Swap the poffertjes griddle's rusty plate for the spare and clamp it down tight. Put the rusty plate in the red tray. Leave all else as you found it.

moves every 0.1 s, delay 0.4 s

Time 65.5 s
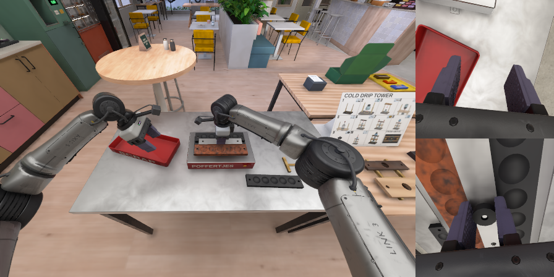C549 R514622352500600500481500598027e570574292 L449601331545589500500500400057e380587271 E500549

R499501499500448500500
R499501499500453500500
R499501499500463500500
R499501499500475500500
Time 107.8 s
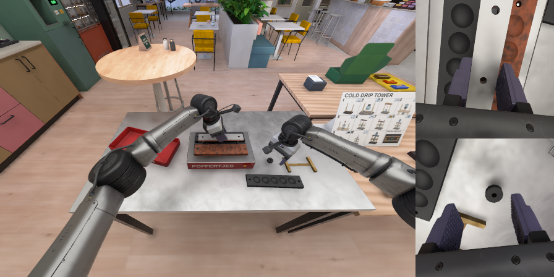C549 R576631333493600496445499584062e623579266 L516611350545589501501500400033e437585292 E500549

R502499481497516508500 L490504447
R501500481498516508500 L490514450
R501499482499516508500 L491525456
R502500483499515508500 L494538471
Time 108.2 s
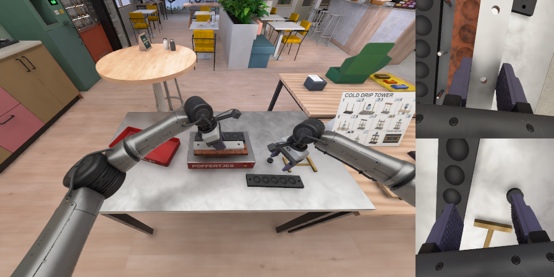C549 R576630325480598493468500595062e630579258 L511608329545589501501501400033e420589290 E500549

R502500486499513507500 L497549485
R501499491500509505500 L499553494
R500499494500506503500 L500551498
R500500497 L499542500
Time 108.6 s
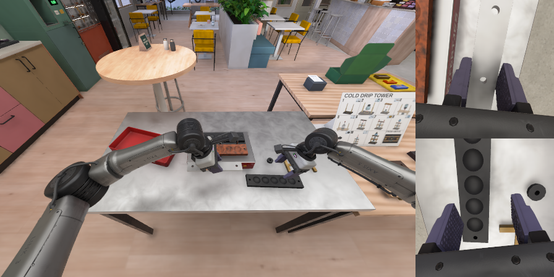C549 R577630316466594498494500600062e637580248 L507618308545589501501500400033e410597285 E500549

L499532501
L500519501
L500511500
L500504500
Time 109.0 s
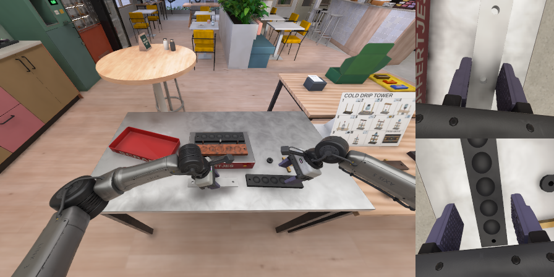C549 R577630313461592502504500600062e640580244 L507638307545589500501500400033e409608281 E500549

hold
hold
L500500500500500500531
hold
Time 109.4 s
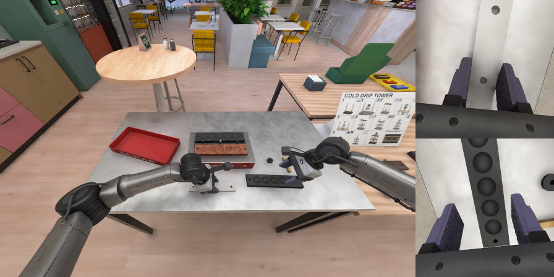C549 R577630313461592502504500600062e640580244 L507646307545589500501500400033e409611279 E500549

L500500500
hold
hold
hold
hold
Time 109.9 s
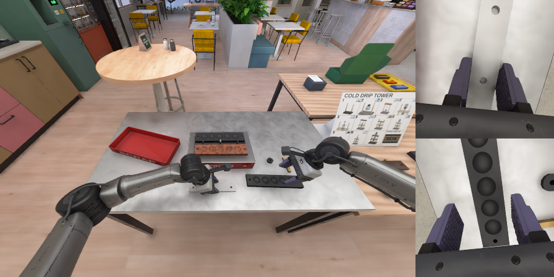C549 R577630313461592502504500600062e640580244 L507646307545589500501500400038e409611279 E500549

hold
hold
hold
hold
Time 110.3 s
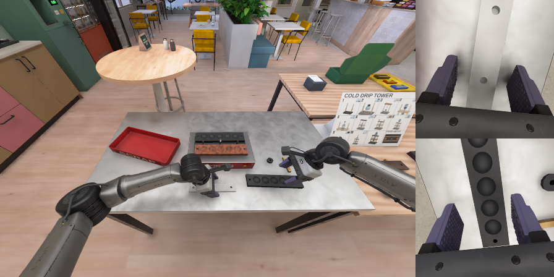C549 R577630313461592502504500600062e640580244 L507646307545589500501500400064e409611279 E500549

hold
L500499500
L500493500
L500485500
L500471500
L500459501
L500450502
L500447506
L501453520500500501500
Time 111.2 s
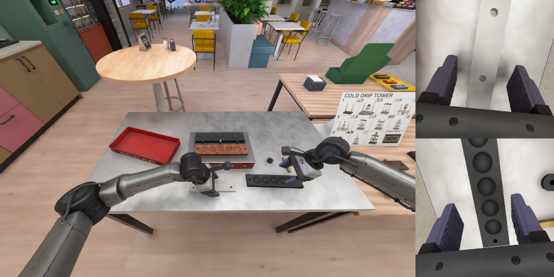C549 R577630313461592502504500600062e640580244 L507641307545589500501500400064e409608281 E500549

L501463535
L502478547
L502492553500500501500
L501499552
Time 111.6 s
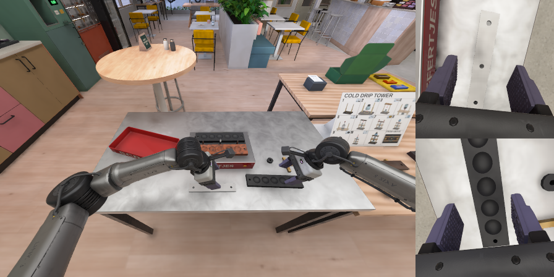C549 R577630313461592502504500600062e640580244 L506620309545589500501500400064e411596286 E500549

R500500500500500501500 L501500547
R500500500 L501501534
L500501521
L500501509
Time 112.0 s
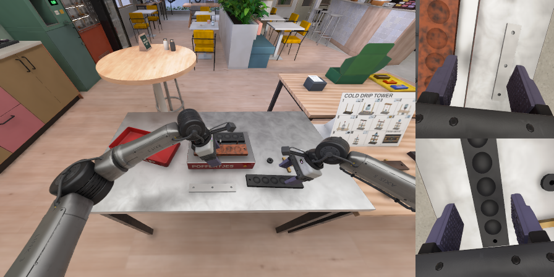C549 R577630313461592502504500600062e640580244 L507612329543590500501499400064e420590290 E500549

L500501503
hold
L500501500
hold
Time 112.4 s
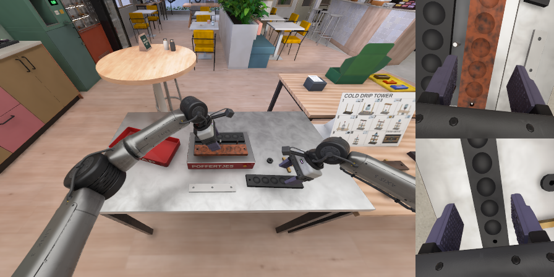C549 R577630313460592502504500600062e640580244 L508612342543590500501500400064e426588291 E500549

hold
R501504500500500500513 L500507500
R502510501 L500516500
R502519501 L500526500
R502526501 L500532500
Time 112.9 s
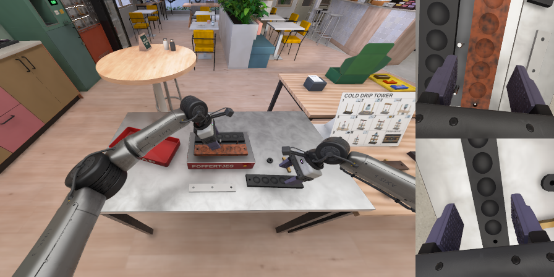C549 R577630313460592502504500600062e640580244 L508612342543590500501500400064e426588291 E500549

R502528501 L499528500
R501525500 L499519500
R500519500 L500509500
R500512500
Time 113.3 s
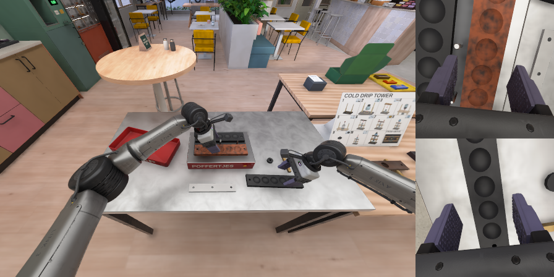C549 R578637313460592502504500600074e639583244 L508622342543590500501500400064e426593290 E500549

R500505500
hold
R500500500
hold
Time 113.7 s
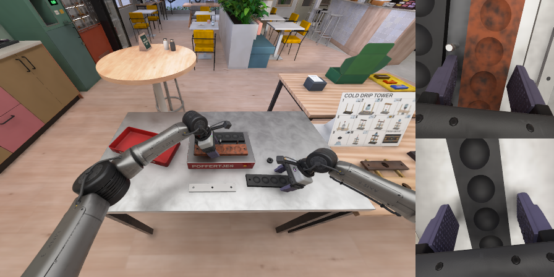C549 R578646313460592502504500600075e638586245 L508627342543590500501500400064e426596289 E500549

R500500500500500500460 L500500500500500500460
R500500500500500500460 L500500500500500500460
R500500500500500500460 L500500500500500500460
R500500500500500500460
R500500500500500500460
R500500500500500500460 L500500500500500500460
R500500500500500500490 L500500500500500500490
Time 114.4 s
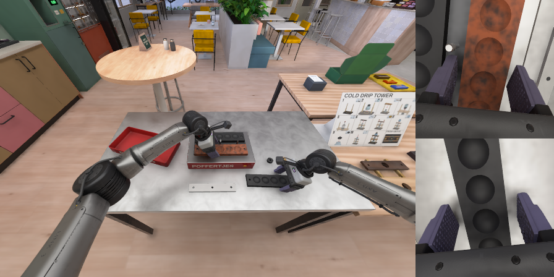C549 R578646313460592502504500600069e638586245 L508627342543590500501500400064e426596289 E500549

R500500500500500500490 L500500500500500500490
R500500500500500500490 L500500500500500500490
hold
hold
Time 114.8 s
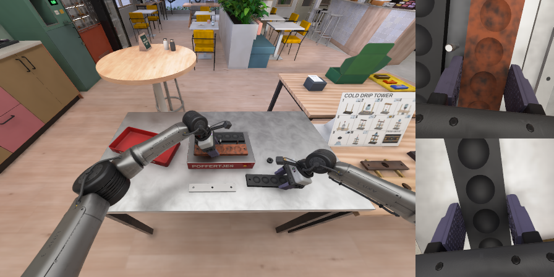C549 R578646313460592502504500600053e638586245 L508627342543590500501500400053e426596289 E500549

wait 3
L500499500
L500493500
L499485501
L497473502500497500500
L492467503500492500500
L486472504500487499500
L483482506500483499500
L482492506500481499500
R500499500 L482496505500481499500
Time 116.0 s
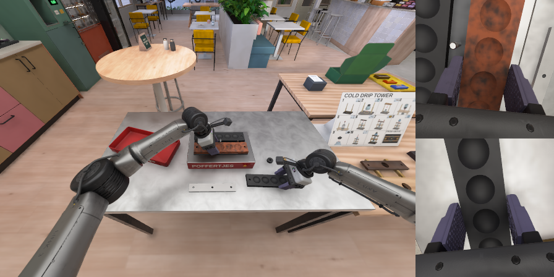C549 R578646313460592502504500600053e638586245 L506618343542591503506500400053e424591290 E500549

R500494500 L480498505500482500500
R500485501 L481498506500482500500
R500470502 L482498507500481499500
R500456502e503484498 L482499507501481499500
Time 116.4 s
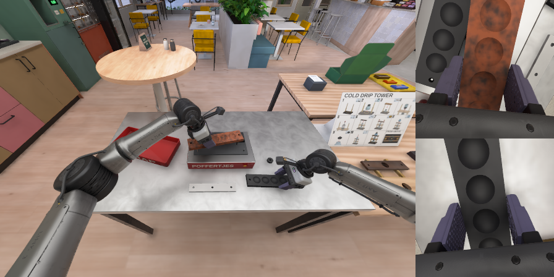C549 R578646313460592502504500600053e638586245 L498614345541590514533500406053e417589289 E500549

R499447502e503480499 L481499506501482500500e488504495
R495447503500499500500e500482503 L481499505500482500500e490504496
R483453510e492486515 L481499505500482499500e490500497
R469463517500499501500e484490527 L480498506500481500500
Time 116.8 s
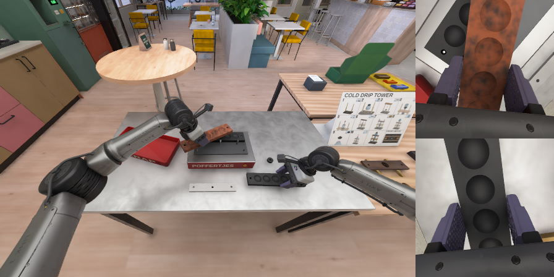C549 R578638313461592501504500600053e639582244 L491613347536590524556500417053e411588287 E500549

R457478523e477494535 L479498507500481500500
R452491525500499501500e471498539 L480498506501482500500
R451498525e469500537 L481499504501482500500
R450499525501499501500e465501537 L481499504500481500500
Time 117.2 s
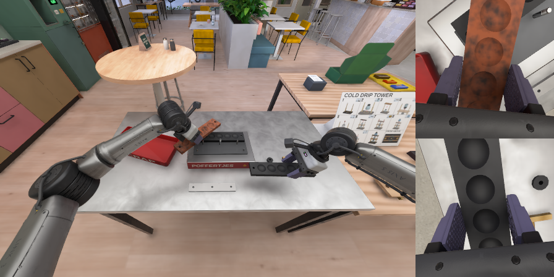C549 R573617316461592501503500600053e636576250 L483613349528590533576500436053e406589286 E500549

R450499525501499501500e463501535 L480499505500481499500
R450499526500499501500e460499534 L480499506501482499500
R451499526 L480498505501482500500
R452499524501499501500 L481497505501482500500
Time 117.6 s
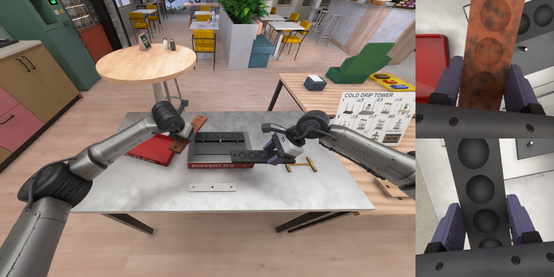C549 R553613326461592500502500600053e623575267 L474613351517590539592500460053e403588284 E500549

R460508521 L481497505501481500500
R471518516 L480499504500481500500
R485520508 L480499504500481500500
R495516503 L481499504500482500500
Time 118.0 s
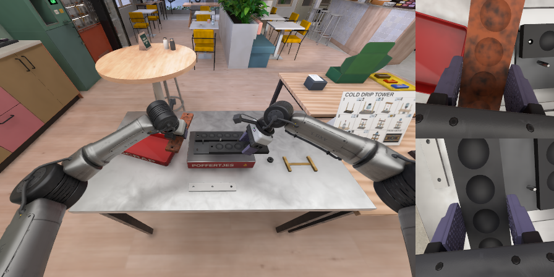C549 R531613337460592500500501600053e604574280 L466612353506590543599500487053e401588283 E500549

R501508502500500500500 L481498504501482500500
L481498504501481500500
L480498504500481500500
R500498500500500501500 L480499504500482501500
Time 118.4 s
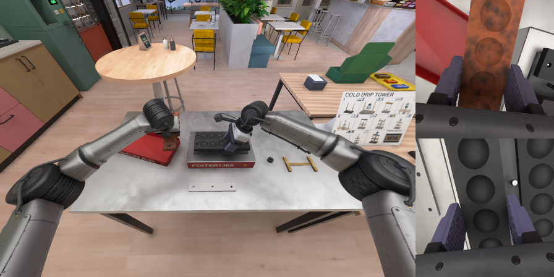C549 R520619342460592500500500600053e596578284 L457612355493590542599500516053e400587283 E500549

L481498504501482501500
L482498504501481500500
L481498504500481500500
L482499504500483500500
